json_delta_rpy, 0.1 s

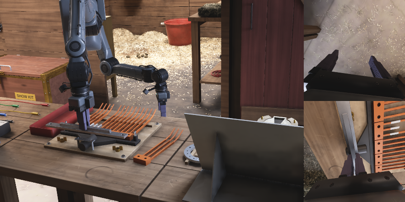R 15 -764 956, 0 1 -100, 51 86 1, 11. L 385 -72 699, 0 0 -100, 0 100 0, 94. Base. Camera 143 -2182 1561, 8 93 -35, 99 -11 -6

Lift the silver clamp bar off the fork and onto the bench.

{"right": {"position": {"x": -12.7, "y": -20.1, "z": -2.7}, "grip": 0.00}}
